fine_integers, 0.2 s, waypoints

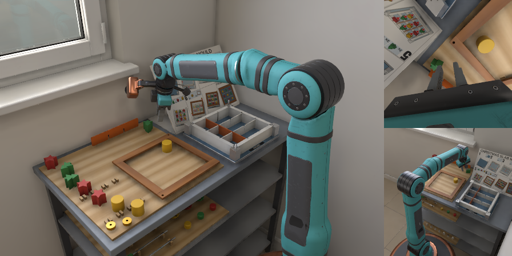R 670 -299 115, 24 -11 -97, -55 81 -22, 26. Camera 114 743 753, 32 -80 -51, -93 -38 1
66973,-29858,11490,-8832,27978,-2582,2600

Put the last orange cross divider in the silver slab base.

74243,-26783,11199,-12952,25798,-3882,2600
